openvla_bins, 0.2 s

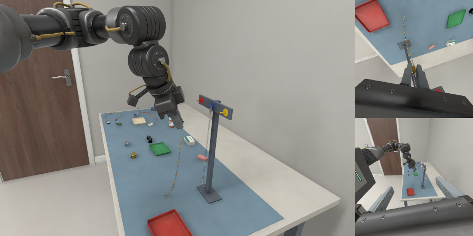R 174 -21 -36, -31 -13 94, 91 -32 25, 110. L 5 14 577, 35 71 61, 1 -66 75, 12. Camera 519, 2 -93 -36

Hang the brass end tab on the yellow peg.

128 128 128 128 128 128 255 138 119 118 113 114 106 20
